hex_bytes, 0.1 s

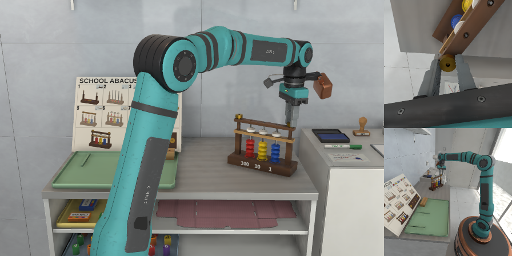R 326 418 1339, 0 100 0, -27 0 96, 24. Camera 599, 0 31 95, 100 0 0

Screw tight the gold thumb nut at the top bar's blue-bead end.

8038068017FE7FFA8FFFF
